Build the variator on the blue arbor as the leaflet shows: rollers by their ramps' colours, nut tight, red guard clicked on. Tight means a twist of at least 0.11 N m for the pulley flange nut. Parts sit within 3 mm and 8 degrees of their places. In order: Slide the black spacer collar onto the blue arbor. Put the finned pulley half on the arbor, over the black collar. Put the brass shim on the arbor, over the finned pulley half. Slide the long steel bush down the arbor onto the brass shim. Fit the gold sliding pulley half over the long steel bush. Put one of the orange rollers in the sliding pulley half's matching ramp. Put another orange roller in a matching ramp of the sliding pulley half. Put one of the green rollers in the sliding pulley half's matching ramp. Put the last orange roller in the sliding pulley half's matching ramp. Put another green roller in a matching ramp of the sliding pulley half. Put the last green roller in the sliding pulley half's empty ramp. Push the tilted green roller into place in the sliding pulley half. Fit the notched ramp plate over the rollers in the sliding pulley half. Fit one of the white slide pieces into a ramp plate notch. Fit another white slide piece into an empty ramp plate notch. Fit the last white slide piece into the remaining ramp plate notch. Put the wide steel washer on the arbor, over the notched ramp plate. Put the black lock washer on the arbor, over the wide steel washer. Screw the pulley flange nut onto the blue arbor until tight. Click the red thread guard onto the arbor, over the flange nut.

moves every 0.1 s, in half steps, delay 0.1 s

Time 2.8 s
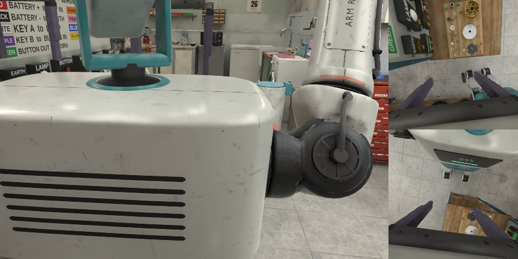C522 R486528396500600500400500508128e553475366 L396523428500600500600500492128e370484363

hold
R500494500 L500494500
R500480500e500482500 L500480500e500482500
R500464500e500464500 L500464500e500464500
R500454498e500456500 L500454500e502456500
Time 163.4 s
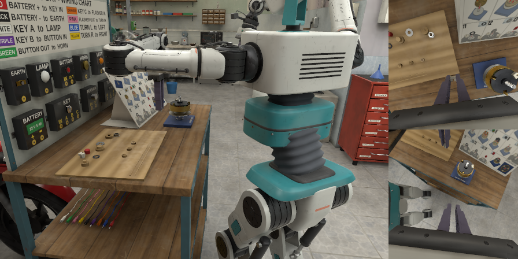C522 R545548563471596495482500598014e634465546 L466584528500600499520501598018e445526456

L562484584502496500500
L560482585
L557484579502498500500
L551488568
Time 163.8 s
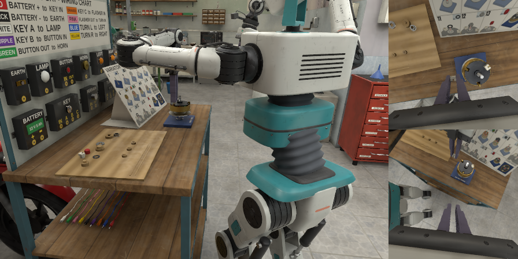C522 R545549563471596495482500598014e635466546 L480581546500600500517500599018e450524478

L542494556502498500500
L536498551e530490551
L533504546
L521514530
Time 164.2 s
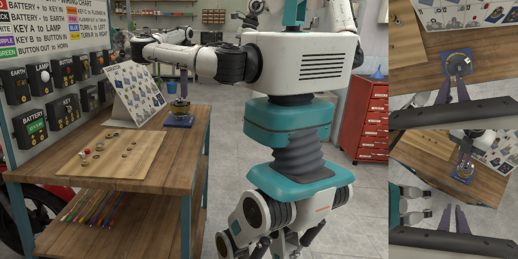C522 R545549563471596495482500598014e634466546 L490579559500600500515500599018e457522493

L509522512
L501516504
hold
hold
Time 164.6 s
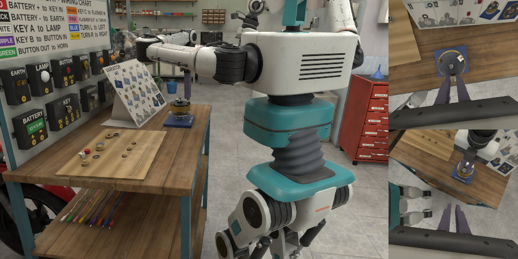C522 R545549563471596495482500598014e635466546 L493582564500600500515500599018e460523496

hold
L500502498500498500500
L500504500500496500500
L498506500
L498506500
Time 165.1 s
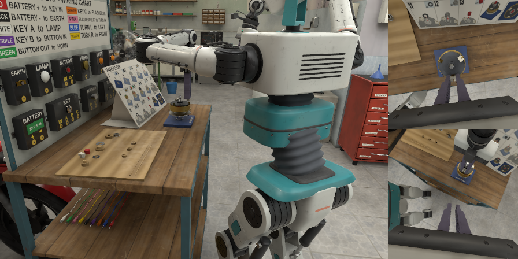C522 R545549563471596495482500598014e635466546 L493583564500600500514500599018e460523496

L500508500
L500508500
L502506500
L502504500
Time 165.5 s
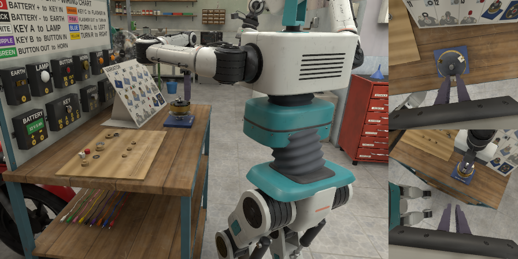C522 R545549563471596495482500598014e635466546 L493584564500600500514500599018e460524496

L502504498
L500504498
L500506500
L500508500
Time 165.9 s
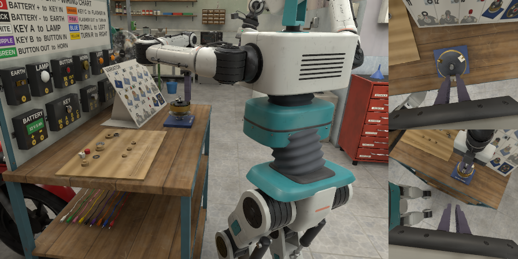C522 R545549563471596495482500598014e635466546 L493585563500600501514499599018e459525496

L500508500
L500506500
L500506500
L500508500
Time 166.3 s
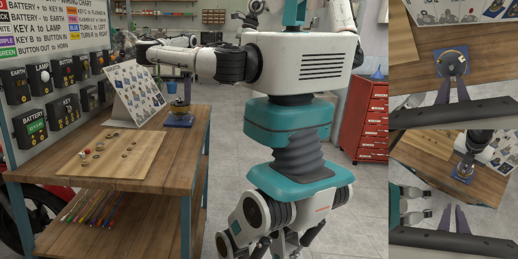C522 R545549563471596495482500598014e635466546 L493587563500600500514500599018e459525496

L500506500
hold
hold
L500500500500500500510
L500500500500500500508
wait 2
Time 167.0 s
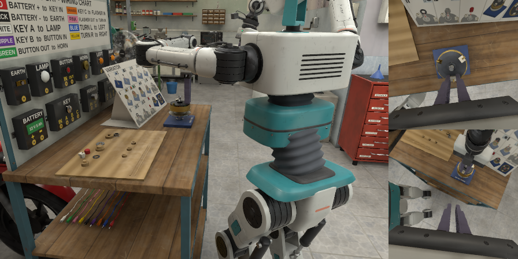C522 R545549563471596495482500598014e635466546 L493588563500600500514500599018e459526496

hold
hold
L500498500
L500488500
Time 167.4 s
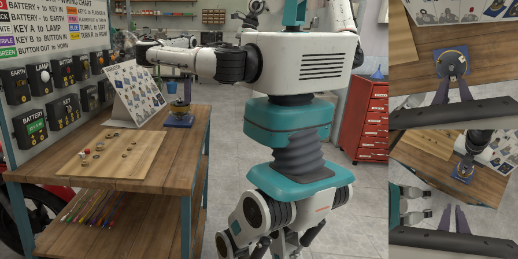C522 R545549563471596495482500598014e635466546 L493588563500600500514500599026e459526496

L500474498
L494452493
L484438483498498500505
L462452458498494500500e476476458
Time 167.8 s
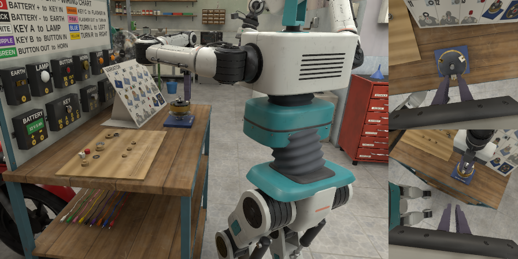C522 R545549563471596495482500598014e635466546 L492582563500600500514500599026e459524495

L440480434500490500500e459492429
L429504424500484500500e456506416
L429516422500478500500e461510410
L431520421498474500500
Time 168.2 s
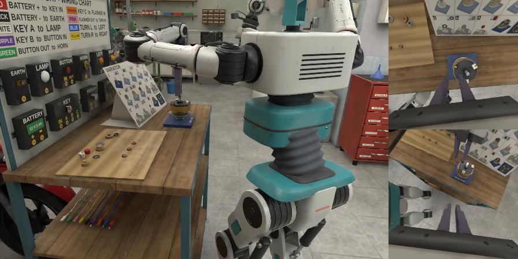C522 R545549563471596495482500598014e635466546 L481576550500600501506499600031e452521482

L431520423498472500500
L429520424498470500500
L429520422498468500500
L429520422500466500500
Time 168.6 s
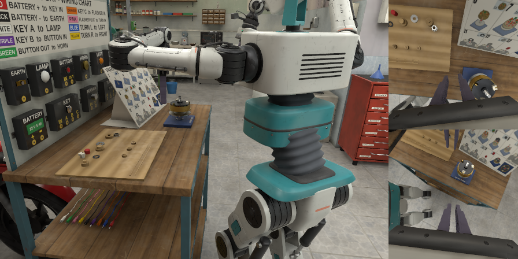C522 R545549563471596495482500598014e635466546 L465581534500600501485499599031e446525462

L431520423500466500500
L431520423498466500500
L429520424498464500500
L429520422498464500500
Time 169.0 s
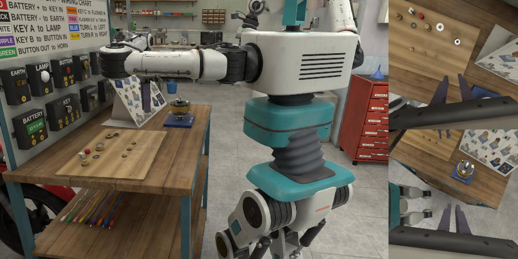C522 R545549563471596495482500598014e635466546 L450585517500600501460499592031e445527442

L429520422500464500500
L429520424500464500500
L429518424498466500500
L431520423498468500500
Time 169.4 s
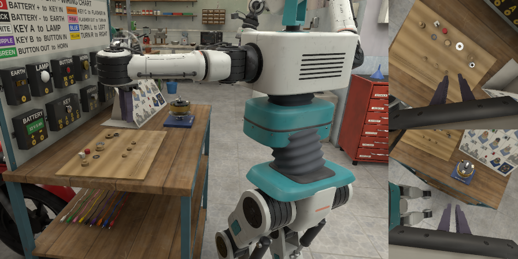C522 R545549563471596495482500598014e635466546 L434590500500600501436500577031e449528426

L429520424500470502500
L429520424500472502500e516504462
L432520425500474500500e514504470
L440518434500480500500e511502477
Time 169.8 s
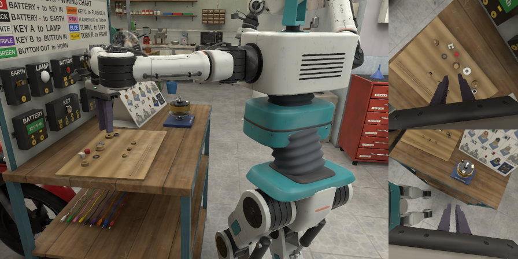C522 R545549563471596495482500598014e635466546 L418594483500600500420500560031e453528416

L448516442498486502500e509500484
L453522449498490502500e506500488
L459526456498492500500e503500493
L475528473e500500498
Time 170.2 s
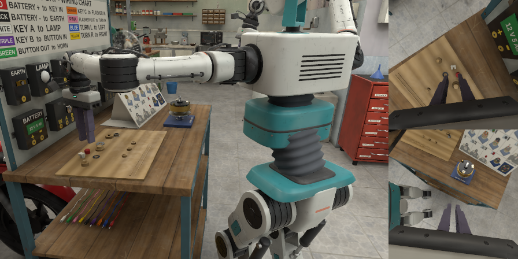C522 R545549563471596495482500598014e635467546 L406598470500600500413500550031e455528412

L490524490e500500498
L498514498500500502500e500500498
Le500500498
hold
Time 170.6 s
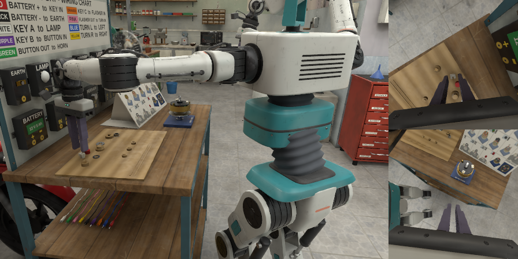C522 R545549563471596495482500598014e635466546 L403603466500600500412500548031e455528412

L500500500
L500502500
L502504500
L502510500
L502516500
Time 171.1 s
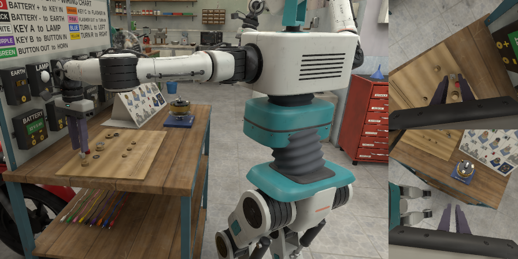C522 R545549563471596495482500598014e635466546 L403604466500600500412500548031e455528412

L500520500
L500518500
L500512500500498500479
L500506502
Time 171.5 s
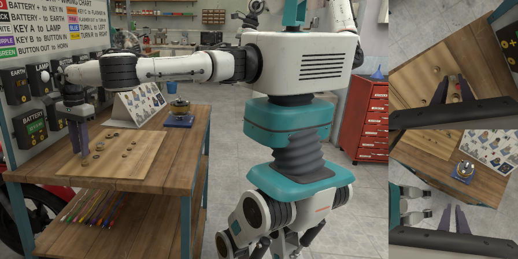C522 R545549563471596495482500598014e635466546 L403608466500600500412500548031e455528412

hold
hold
hold
hold
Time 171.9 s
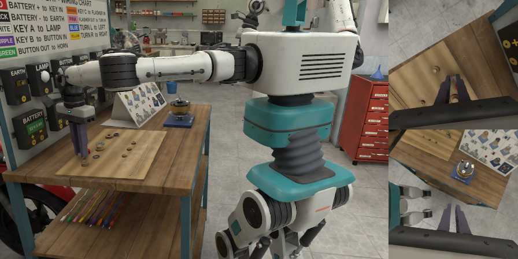C522 R545549563471596495482500598014e635466546 L403608466500600500412500547018e455528413

L500498500
L500488500
L502474502
L515458519500502500500
L531450538500508500500
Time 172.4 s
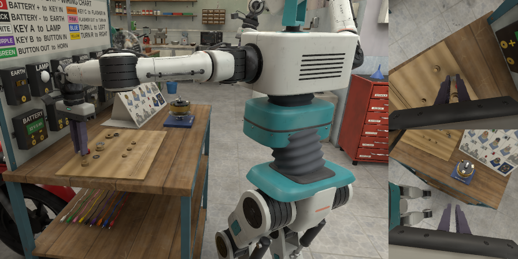C522 R545549563471596495482500598014e635466546 L403605466500600500412500547017e455528412

L546456559500528500500
L558466575500552498500
L563476578498566498500
L560482574500572498500
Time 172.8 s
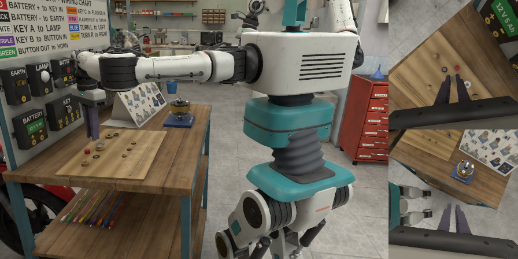C522 R545549563471596495482500598014e635466546 L413596478499600500424499565017e454528415

L557486569500574498500
L552486566500574498500
L549486563500574500500
L548486559502574500500
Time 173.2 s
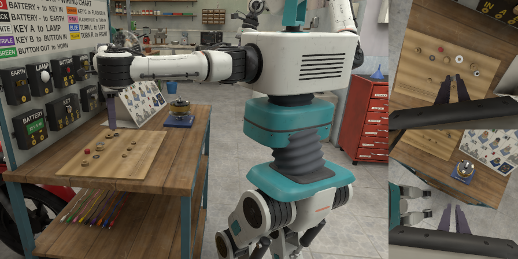C522 R545549563471596495482500598014e635466546 L425592494500600499470500596017e450528423

L546486557502574498500
Re500500502 L544488556500576498500e488492546
L543488554500576500500
L543486554500574500500
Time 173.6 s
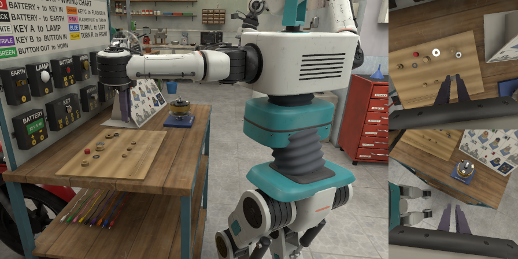C522 R545549563471596495482500598014e635466546 L436590506500600500527500596017e447528432

L543488554500574500500
L544488556502574500500
L544488556502574500500
L545488555500574500500
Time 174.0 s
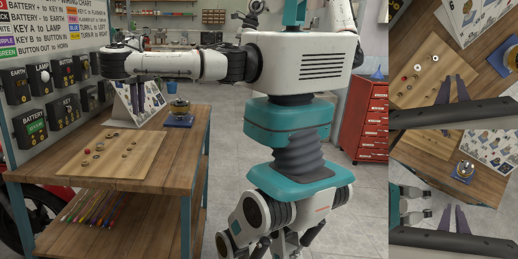C522 R545549563471596495482500598014e635466546 L445587518500600500575500566017e445527443

L546486557500574500500
L546486559500574500500e503490565
L547486561500574500500e505488569
L550486565502574500500e510490572
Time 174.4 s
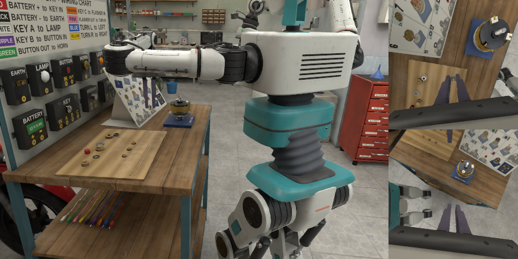C522 R545549563471596495482500598014e635466546 L455584531500600500599500515017e445526457

L554486568502574500500e515488573
L555484570502570502500
L552484564502558502500
L545490555500544500500
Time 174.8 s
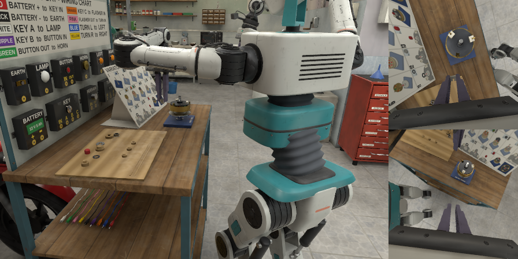C522 R545549563471596495482500598014e635467546 L467580545500600500592500460017e448523473

L540496548500532500500
L535504543502522500500
L523514530502512500500
L509520512
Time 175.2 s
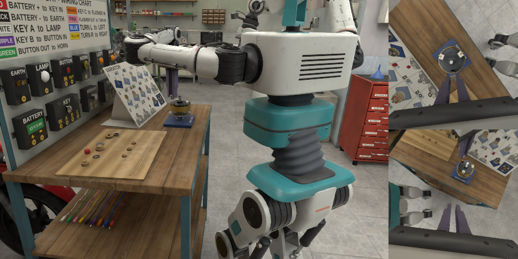C522 R545549563471596495482500598014e635466546 L476579556500600500578500438017e453523486

L501514504
L500506500
hold
hold
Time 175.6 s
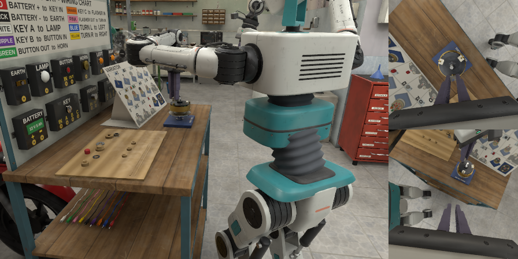C522 R545549563471596495482500598014e635466546 L478582558500600500577500436017e454524487

hold
L500502500500498500500
L502506500
L502508498500498500500
L502506498
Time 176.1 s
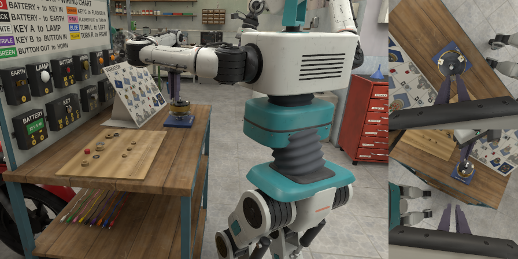C522 R545549563471596495482500598014e635466546 L478583558500600500578500437017e454524487

L500506500
L500508500
L498506500
L498504498
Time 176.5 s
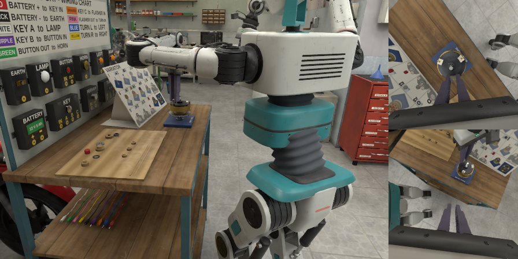C522 R545549563471596495482500598014e635466546 L478585558500600500578500437017e454525487

L498504498
L500506500
L500506500
L500508500
